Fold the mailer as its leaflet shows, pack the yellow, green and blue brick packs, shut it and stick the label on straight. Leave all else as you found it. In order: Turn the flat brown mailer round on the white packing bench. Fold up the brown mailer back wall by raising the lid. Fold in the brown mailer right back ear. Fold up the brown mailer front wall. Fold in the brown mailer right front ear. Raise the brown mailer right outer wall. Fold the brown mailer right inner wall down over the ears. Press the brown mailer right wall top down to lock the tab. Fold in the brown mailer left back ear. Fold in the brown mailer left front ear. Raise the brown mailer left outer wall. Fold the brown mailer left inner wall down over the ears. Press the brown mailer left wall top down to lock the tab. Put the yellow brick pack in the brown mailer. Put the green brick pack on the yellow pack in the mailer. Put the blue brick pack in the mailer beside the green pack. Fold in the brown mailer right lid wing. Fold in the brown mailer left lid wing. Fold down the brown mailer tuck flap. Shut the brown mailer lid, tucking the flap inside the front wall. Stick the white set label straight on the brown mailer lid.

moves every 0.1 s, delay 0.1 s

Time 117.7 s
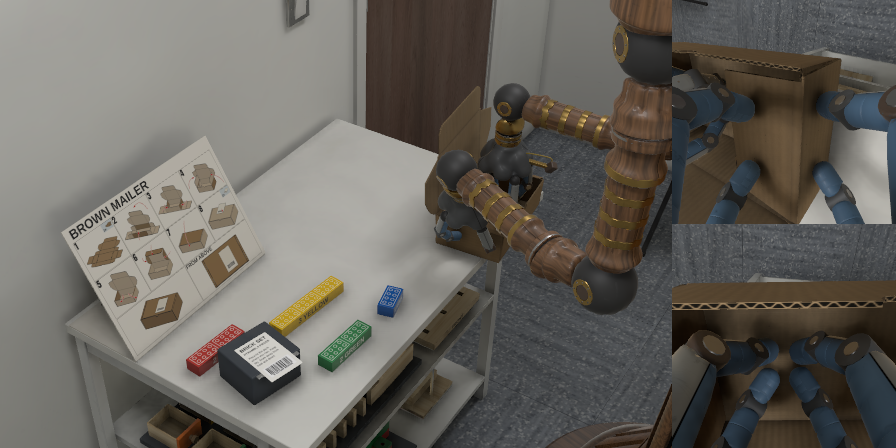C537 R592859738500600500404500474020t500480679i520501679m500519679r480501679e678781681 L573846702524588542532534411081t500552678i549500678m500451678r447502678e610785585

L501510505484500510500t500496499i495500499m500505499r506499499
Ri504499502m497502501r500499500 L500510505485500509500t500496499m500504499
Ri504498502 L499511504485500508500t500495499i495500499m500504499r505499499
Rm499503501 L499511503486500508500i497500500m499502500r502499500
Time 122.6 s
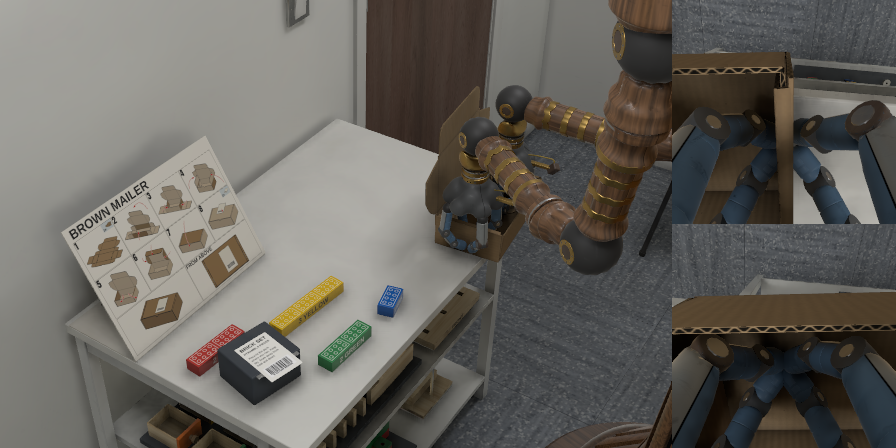C537 R593860738500600501404500473002t500489673i511500673m500511673r489500673e679781680 L569857699500600500527500404012t500518672i514499672m501486671r483502672e609783603

Lt500487491i481503487m497522484r521496485
L499498498t500486491i480503486m497523483r522495485
Lm497524482r522495484
Lt500485490i478503485m496524481r523495483
Li477504484m496525480r524495483
L499498498m496526480r524494483
L499500498
L499501498
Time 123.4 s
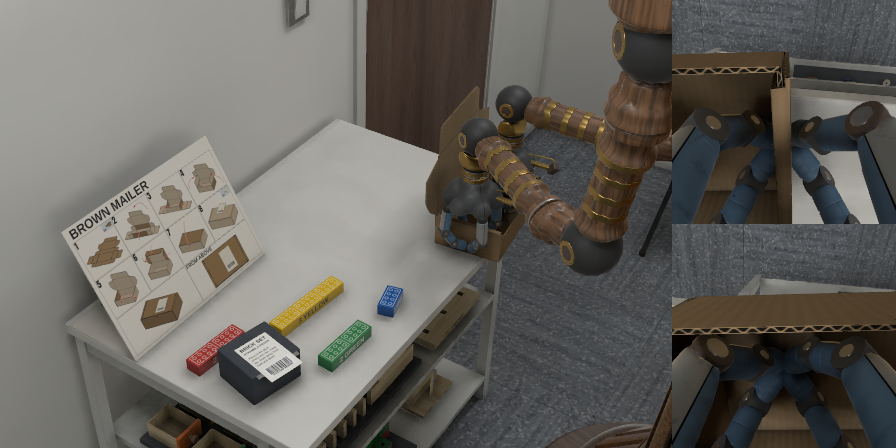C537 R593860738500600500404500473002t500489673i511500673m500511673r489500673e679781680 L569857699500600500527500404011t500517672i514499672m501486671r484502671e609783603

L499502498r523493483
L500502498
L500504498
L500505498
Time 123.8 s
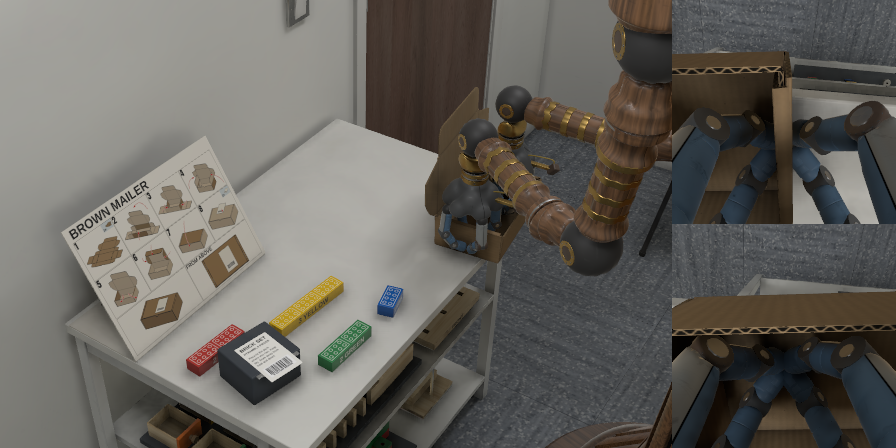C537 R593860738500600501404500473002t500489673i511500673m500511673r489500673e679781680 L569857699500600500527501404011t500517672i514499671m501487671r484502671e609783602

Lr523492483
Li478505484m495526479
Lr523491483
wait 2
R501491497t500501500i494500497m500495497r506500497 L499504498500499499500t500487491i480505486m495523482r521490485
R501474497t500491503i505500501m500506501r495500501 L499502497t500489493i484506489m494520485r517490488
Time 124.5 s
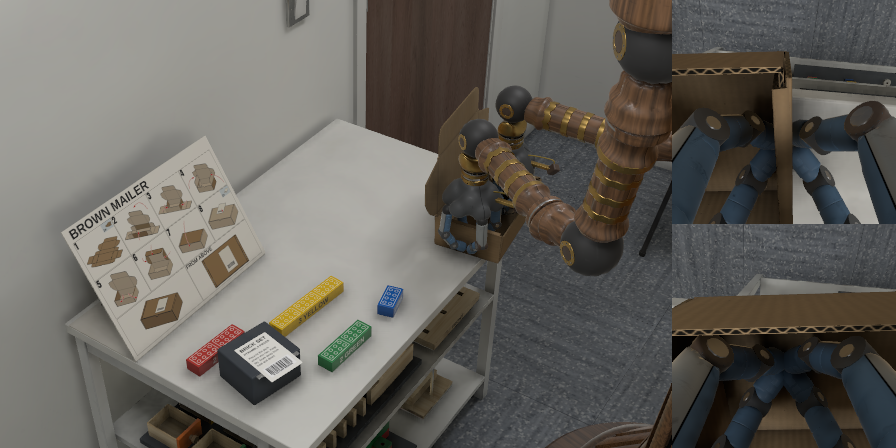C537 R593860738500600500404500473002t500489674i511500674m500511674r489500674e680781680 L569858699500600501527501404011t500517672i514499671m502487670r484503671e609783603

R500460500t500478504i522500504m500522504r478500504 L499501496499499500500t500491495i486506492m494518488r514489491
R501457501t500477503i530500505m500530505r470500505 L499500495t500493495i488506492m494517488r512489492
R505457505t500478503i526500504m500526504 L500500496500499500500t500493496i490506494m494516489r511489493
R510458511500499500500 L499500498t500494496r510489493
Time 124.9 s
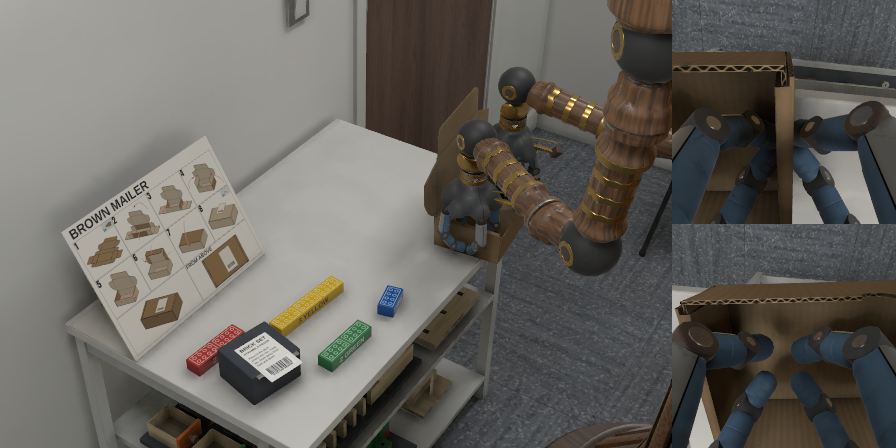C537 R593844738499600500404500473047t500467678i533500678m500533678r466500678e680781680 L568857698500600500528500404012t500518672i514499672m502486671r484502671e609783602

R514460518500497501500 L491500500500501500500t500499499i497506499m493509494r503488498
R518465525500496503500 L482500501500503501500t500501500i500506500m493507495r501488499
R521474530500494507500 L477500501500503500500m493507496
R523484532500492511500 L477501501500503500500r501489499
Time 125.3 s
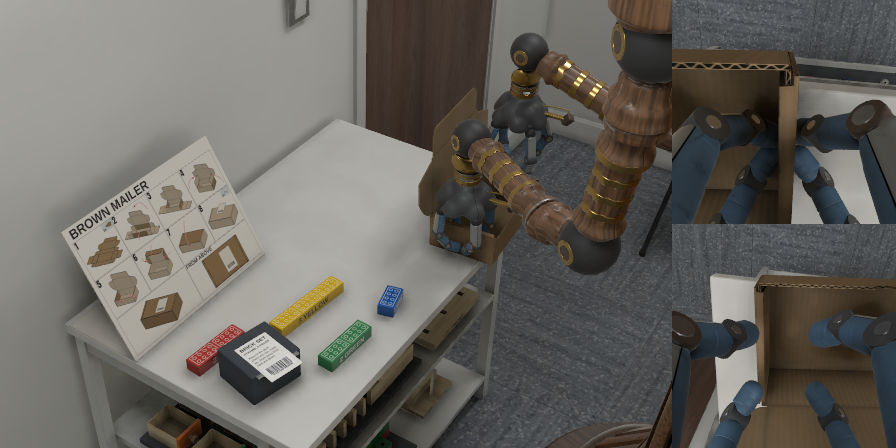C537 R600828747495600501405496469066t500457679i543500679m500543679r458500679e682781682 L563857698500600500526500403014t500519673i515500672m502486671r483501672e608782605

R523491531500491514500 L477500501500503501500t500497499i496505498m492509494r504490498
R523494529501491514500 L478500501500503501500t500495497i494504496m492511492r507491496
R522494529501491514500 L477501500500503500500t500493496i491504495m492514490r510492494
R520495527501492513500 L477500501501503500500m491514490
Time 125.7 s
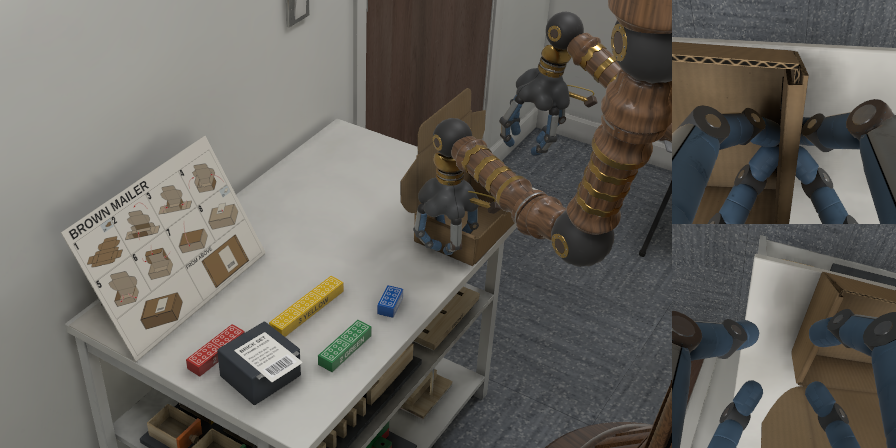C537 R609824761475597499413477456066t500457679i543500679m500543679r458500679e688782682 L553857699500600500522500402014t500519673i515500672m503486671r483499672e605781610

R512497516501495509500 L477500501500503500500t501494497r509492495
R504499505 L479500501500503501500i492503496
L487500500t501494497r509493495
Lt501494497
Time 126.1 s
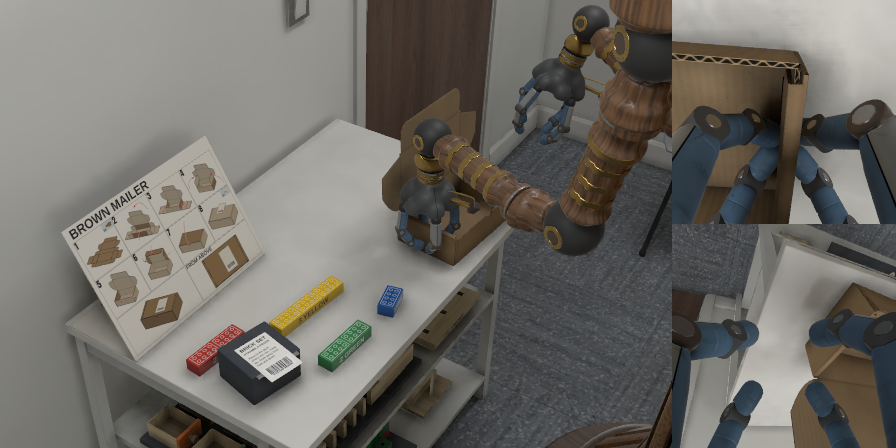C537 R612823768465594497419468451066t500457679i543500679m500543679r458500679e689782683 L544857700500600500517500401013t500519673i515500672m503486671r483499672e602780613

Lt501494497m490514490
hold
hold
L500500499
Lt500497499i496501498m496507496r504497498
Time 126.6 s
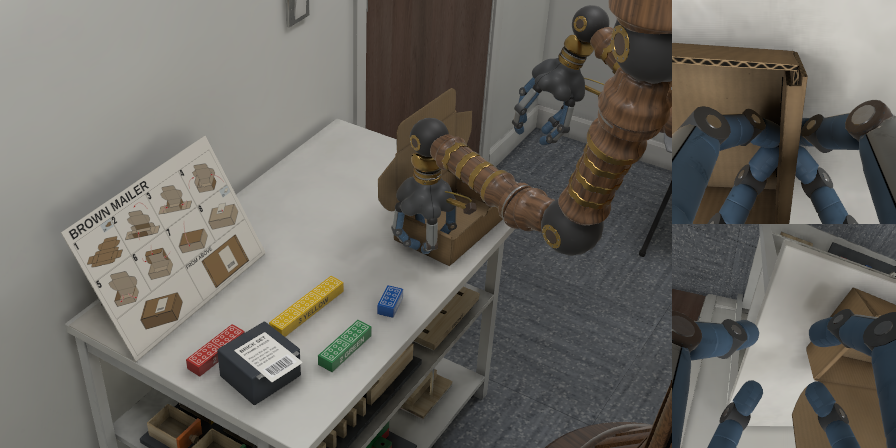C537 R612823768465594497419469451066t500457679i543500679m500543679r458500679e689782683 L544857700500600500517500401013t500519673i515500672m503486671r483499672e602780613

Lt500500499i499500500m500501500r501500500
Lt500501500i501500500m500499500r499500500
Lt500502500i502501500m499498500r498499500
Lt500502500i502501500m499498500r497499500
Lt500503500i503501500m499497500r497499500
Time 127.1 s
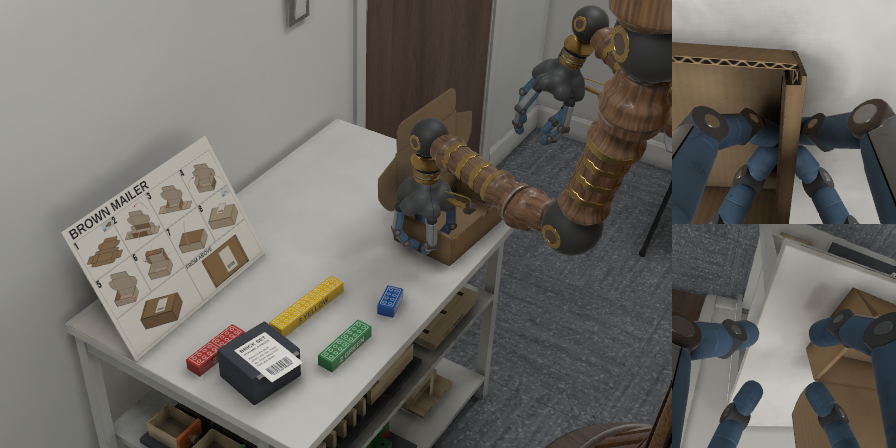C537 R612823768465594497419469451066t500457679i543500679m500543679r458500679e689782683 L544857700500600500517500401017t500521673i517499673m504484671r481500672e602780613

Lt500513503i516501503m498484504r486500503
Lt500518505i522501505m496478506r485500505
Lt500514505i517500505m497482506r486500505
Lt500506503r492500503
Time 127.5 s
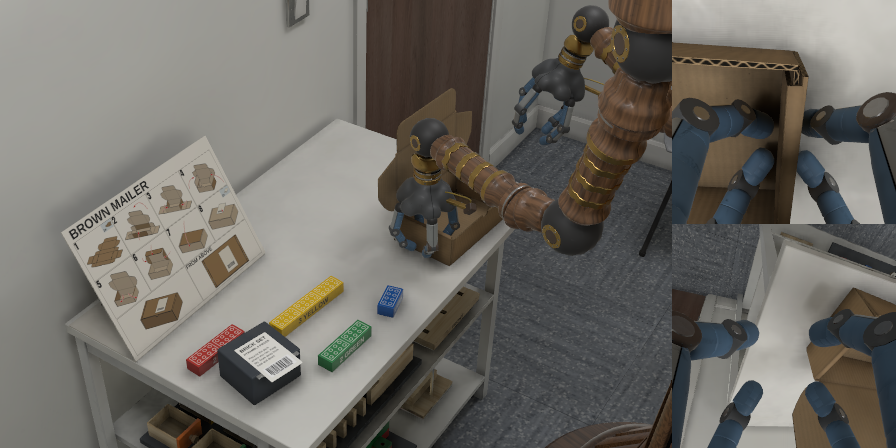C537 R612823768465594497419469451066t500457679i543500679m500543679r458500679e689782683 L544858700500600500517500401048t500536677i533500676m501468676r468500676e602780613

Lr495500502
Li501500501m500499501
L501495500500501500500m500499501
L502487500500503500500
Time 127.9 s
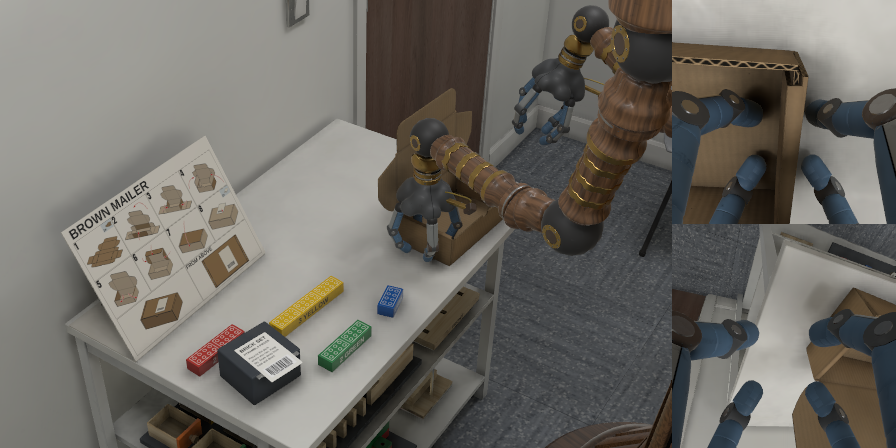C537 R612823768465594497419469451066t500457679i543500679m500543679r458500679e689782683 L544857700500600500517500401057t500539679i538500679m500462678r462500679e602780613

L503480501500504500500
L504477501500504500500
L504472500500503500500
L504466499
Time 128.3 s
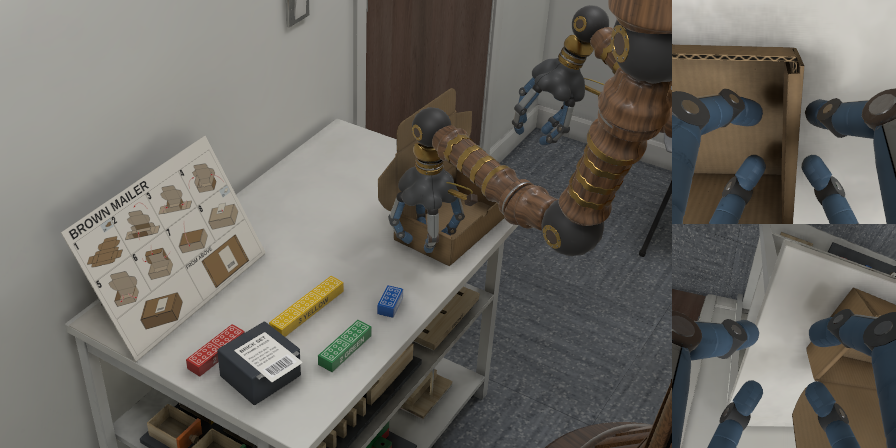C537 R612823768465594497419469451066t500457679i543500679m500543679r458500679e689782683 L545849701499600500511500401058t500539679i539500679m500461679r462500679e603780613

L504468499500496499500t500499500i499500500m500501500
L504479497500489499500t500495498i492500497m500508497r507500497
L503490496500485500500t500498500i498500500m500502500r502500500
L502496496500483500500t500497499i496500499m500504499r504500499
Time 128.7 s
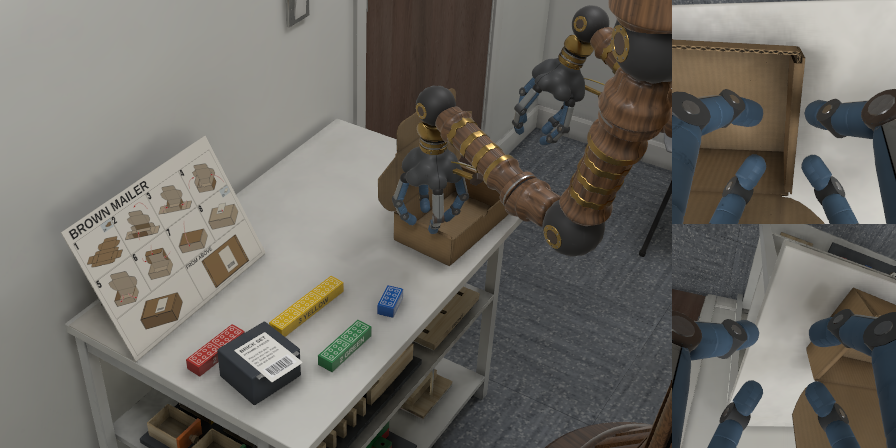C537 R612823768465594497419469451066t500457679i543500679m500543679r458500679e689782683 L547838700500600500521500402051t500536678i535500678m500465678r465500677e603780612

L502498496500482500500t500491497i487500495m500513495r513500495
L502499496500483500500t500501500i499500500m500501500r500501500
L502499496500483500500t500495498i492500497m500509497r508500497
L502499496500483499500t500504503i507500504m500493504r493500504
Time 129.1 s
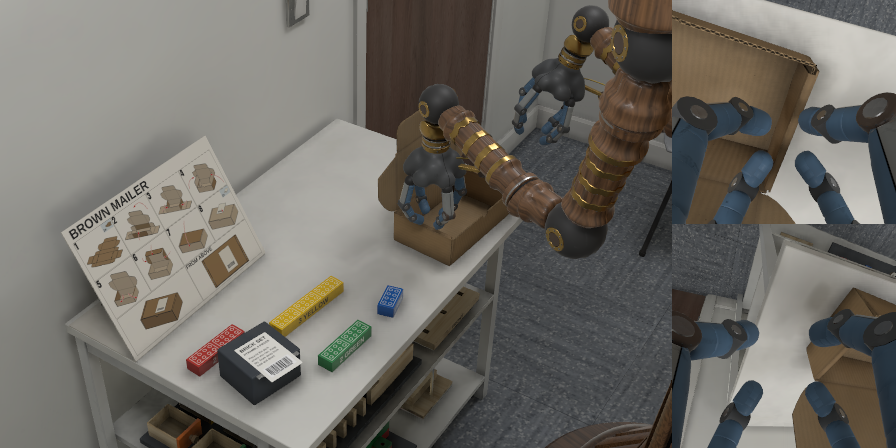C537 R612823768465594497419469451066t500457679i543500679m500543679r458500679e689782683 L547837699499600500546501411042t500532677i529500676m500471676r471500676e604781611

L503500495500483499500t500502502i506500503m500494503
L503500496500483500500
L502499496500483500500
L502499496500483500500m500499500
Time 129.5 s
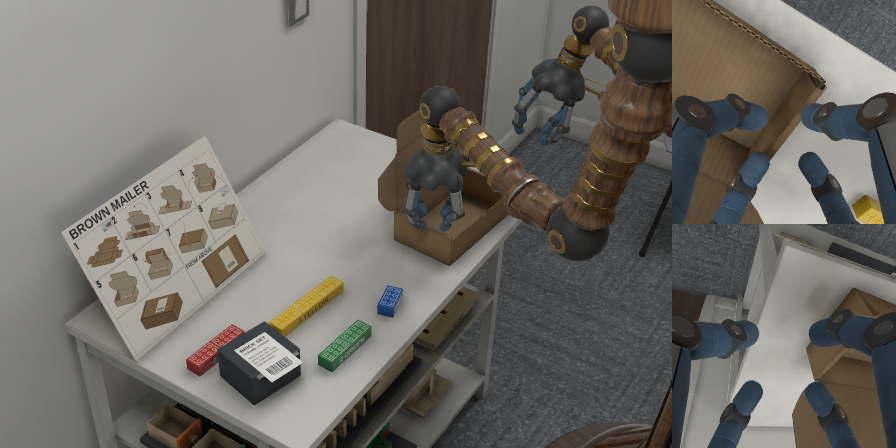C537 R612823768465594497419469451066t500457679i543500679m500543679r458500679e689782683 L548837697500600500568500426049t500534679i534500679m500466679r466500679e605781610

L502500496500487500500
hold
L500499499500499500500
hold
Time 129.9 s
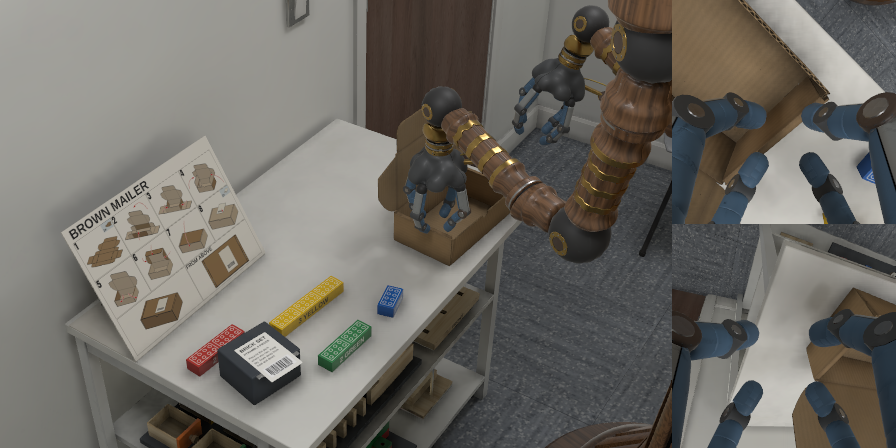C537 R612823768465594497419469451066t500457679i543500679m500543679r458500679e689782683 L549837697500600500578500437049t500534679i535500679m500465679r466500679e605781609

hold
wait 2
L500499497
hold
hold
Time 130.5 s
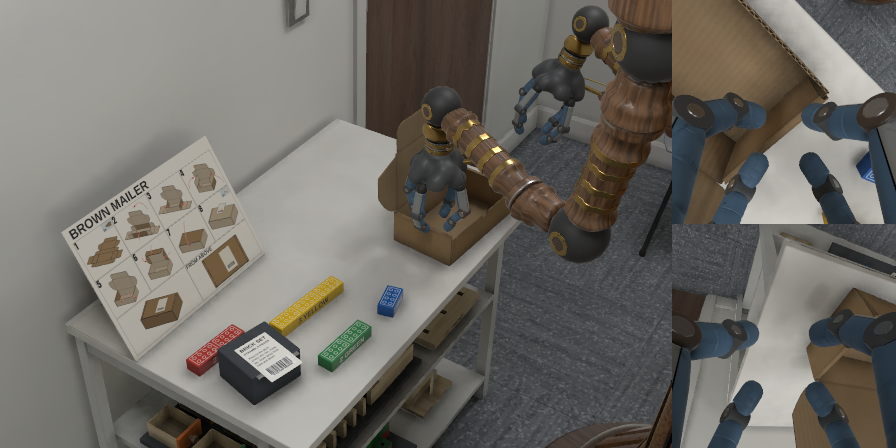C537 R612823768465594497419469451066t500457679i543500679m500543679r458500679e689782683 L549837696500600500578500437049t500534679i535500679m500465679r466500679e605781609

hold
L500504498
L500509498
L500509498
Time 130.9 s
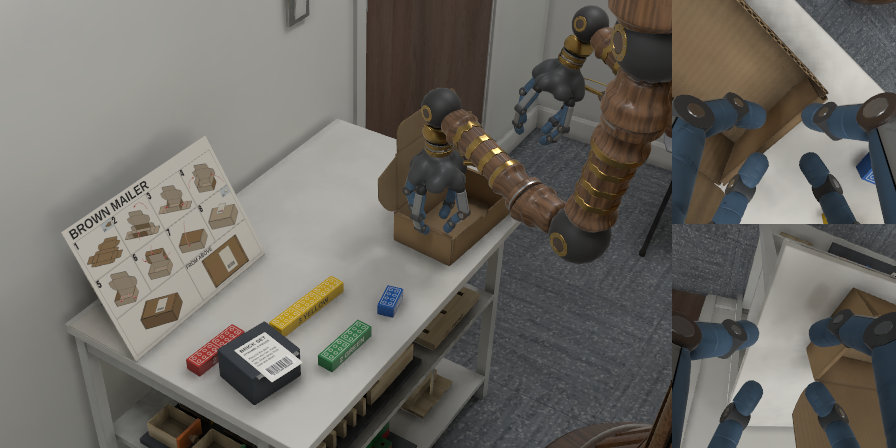C537 R612823768465594497419469451066t500457679i543500679m500543679r458500679e689782683 L549839696500600500578500437049t500534679i535500679m500465679r466500679e605781609

L501506499
L501505499
L500507499
R500499499 L500507498
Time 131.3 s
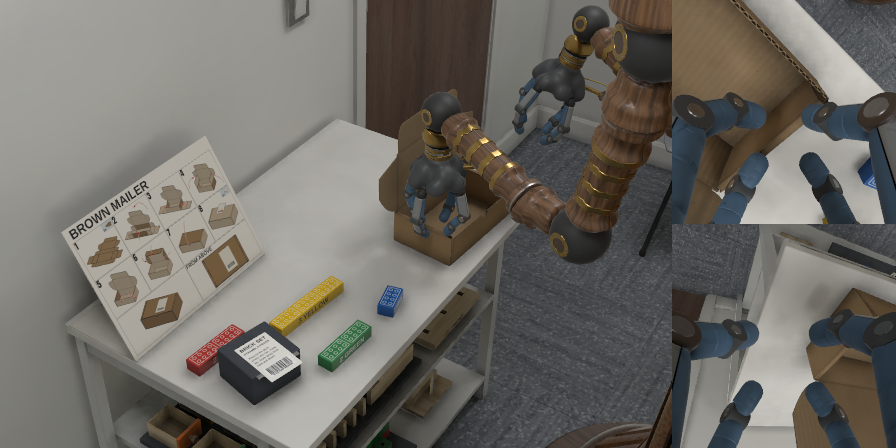C537 R612823767465594497419469451066t500457679i543500679m500543679r458500679e689782683 L549840696500600500578500437049t500534678i535500679m500465678r466500679e605781609

hold
Lt500501501
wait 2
L496493493500502500500t500508501i506500500m500493501r494500500
L490482486500504500500t500512501i509500500m500488501r491500500
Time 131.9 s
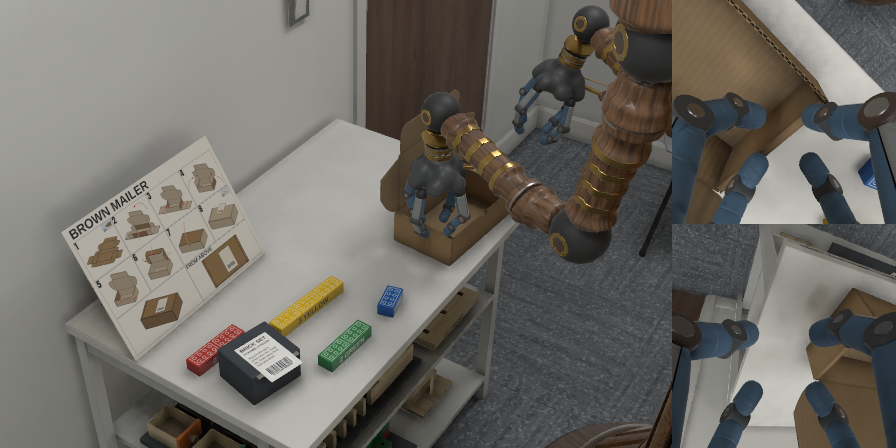C537 R612823767465594497419469451066t500457679i543500679m500543679r458500679e689782683 L549840696500600500578500437050t500535679i535500679m500465678r465500679e605781609

L479483475501509501500t500509500m500490501
L470492463500513501500t500503500m500496500
L466498458500514500500t500499500
L465499458500514500500
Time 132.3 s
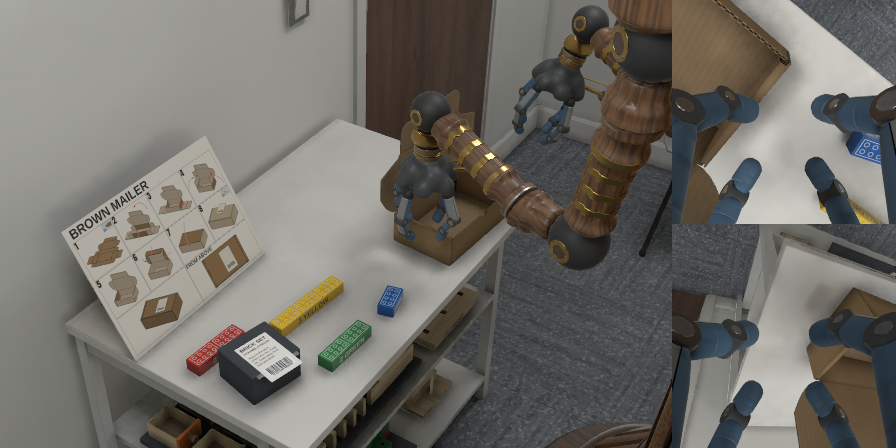C537 R612823767465594497419469451066t500457679i543500679m500543679r458500679e689782683 L539835684500600500567500426070t500545679i543500679m500455679r457500679e604783603

L463500462500515500500
L460500467499515500500
L456500473499514500500
L452500477500514501500e485494520
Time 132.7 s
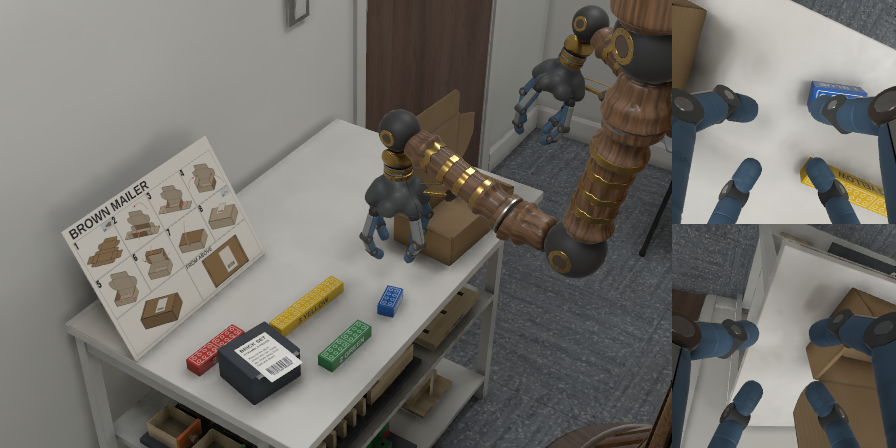C537 R612823767465594497419469451066t500457679i543500679m500543679r458500679e689782683 L519835667501600500547500412069t500544679i544500679m500456679r457500679e600782603

L451500479500515501500
L452500481500515501500
L451500481500514501500
L450500481499514502500
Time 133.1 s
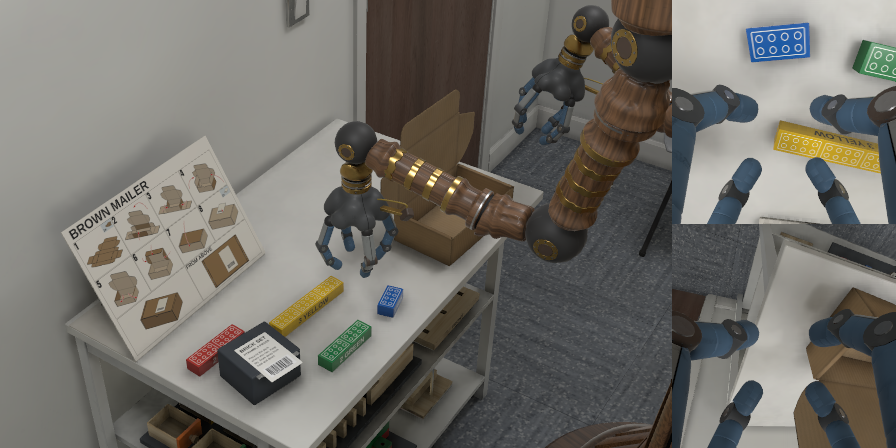C537 R612823767465594497419469451066t500457679i543500679m500543679r458500679e689782683 L500835659501600501528500404069t500544679i544500679m500456679r457500679e590778611

L451500481499514502500
L454499482500513501500
L472498489500508501500
L491498496
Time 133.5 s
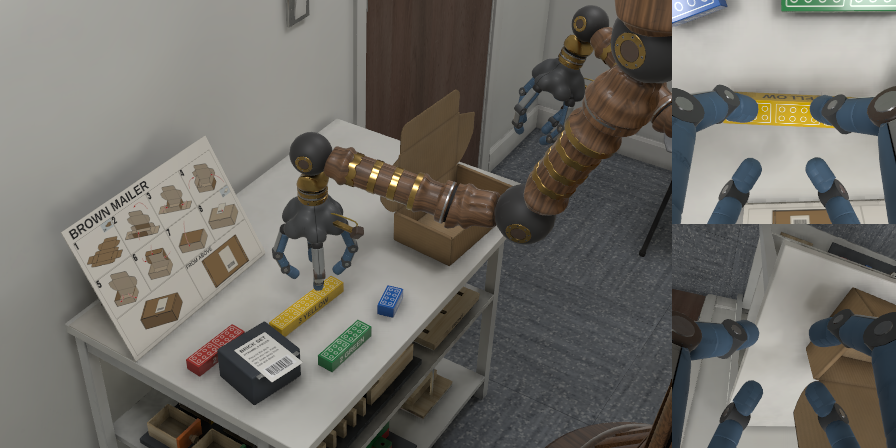C537 R612823767465594497419469451066t500457679i543500679m500543679r458500679e689782683 L480836650501600501509500400069t500544679i544500679m500456679r457500679e578773616

hold
L502499501
L501502501
L500515501500501501500
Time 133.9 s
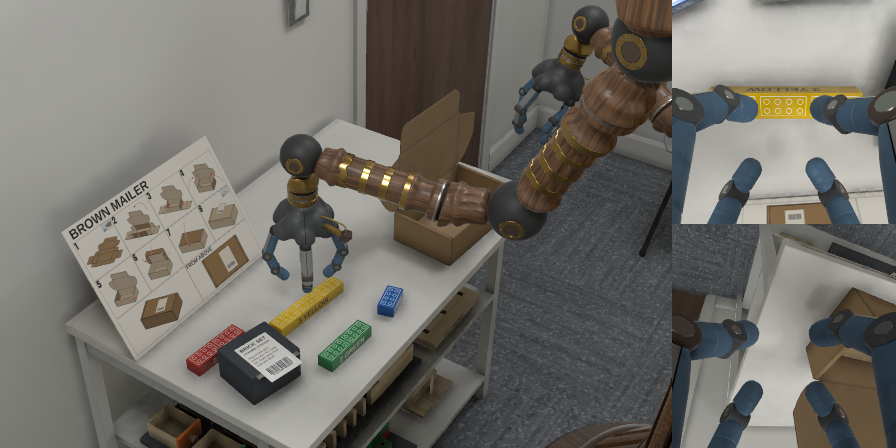C537 R612823767465594497419469451066t500457679i543500679m500543679r458500679e689782683 L479836650500600500508500400069t500544679i544500679m500456679r457500679e578773616

L500528501
L501532500
L501529500500500501500
L501525499
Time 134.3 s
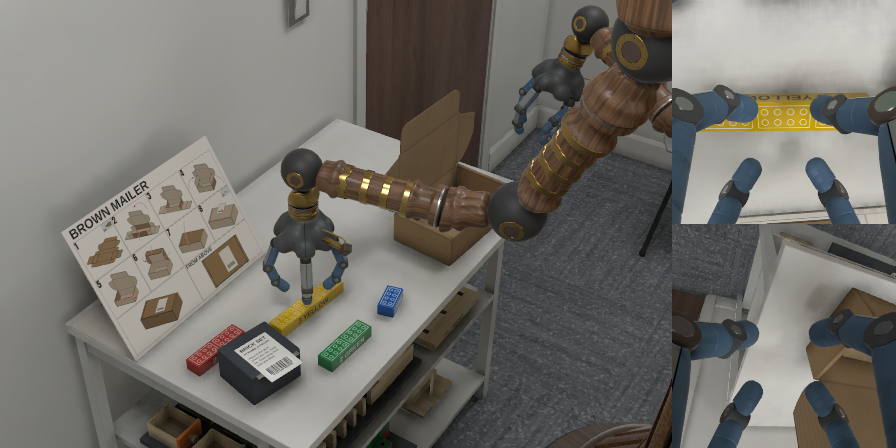C537 R612823767465594497419469451066t500457679i543500679m500543679r458500679e689782683 L479848651500600500507500400069t500544679i544500679m500456679r457500679e578774615

L501522499
L501517500
L501512500
L501506500
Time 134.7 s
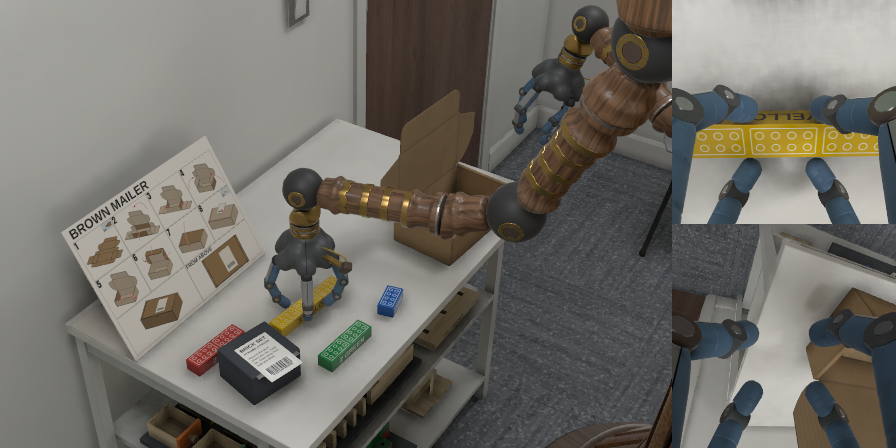C537 R612823767465594498419469451066t500457679i543500679m500543679r458500679e689782683 L479857651500600500507500400069t500544679i544500679m500456679r457500679e577774615

hold
hold
L501499499t500496500i497500500m500504500r503500500
Lt500491500i491500500m500509500r509500500
Lt500487500i488500500m500513500r513500500
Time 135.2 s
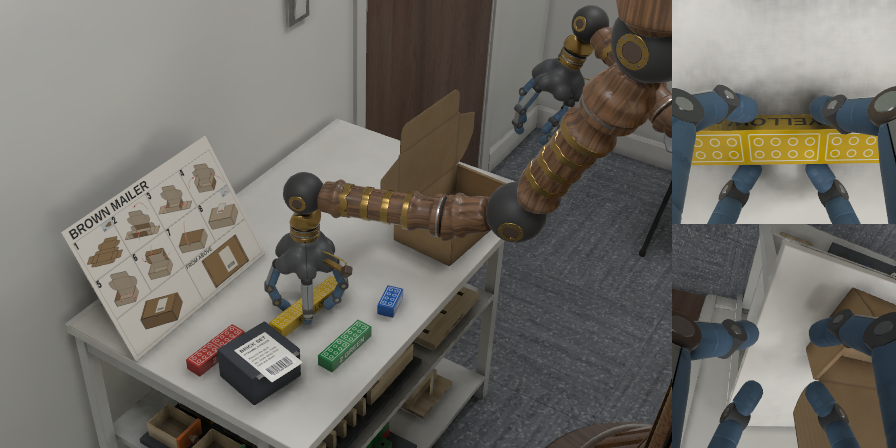C537 R612823767465594497419469451066t500457679i543500679m500543679r458500679e689782683 L479858651499600500507500400064t500542679i542500679m500458679r458500679e577774615

Lt500498499i497500499m500503499r503500499
Lt500496497i495500497m500506497r506501497
Lt500494496i491499495m501510495r510502495
Lt500492497i490499496m501511496r511502496
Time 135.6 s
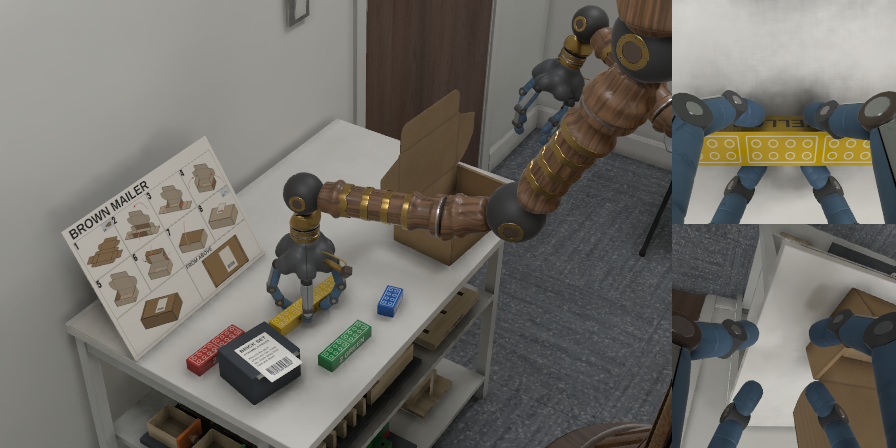C537 R612823767465594497419469451066t500457679i543500679m500543679r458500679e689782683 L479858651499600500507500400053t500536678i536501678m499464679r464499679e577774615

hold
Lm502508497r510502496
Li492498497
Lr510503496
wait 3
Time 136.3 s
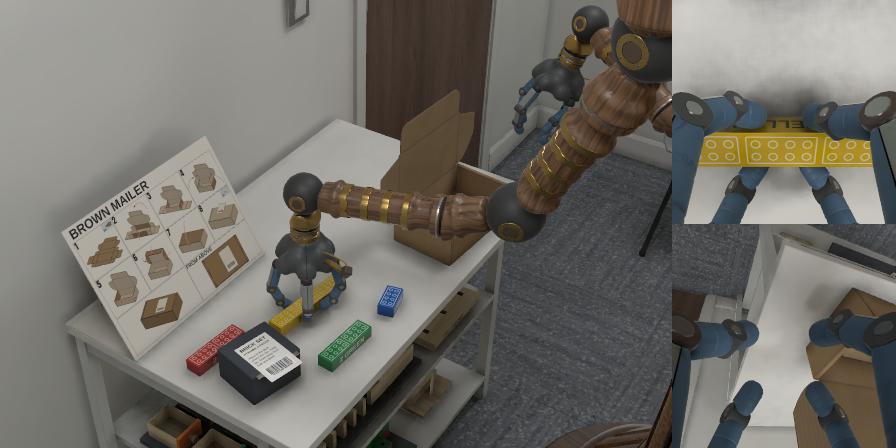C537 R612823767465594497419469451066t500457679i543500679m500543679r458500679e689782683 L479858651499600500507500400050t500535678i535501678m499465678r465499678e577774615

L501498500
Li492497497r510504496
hold
L501499500
hold
L501494500i492496497m503508497r510505496
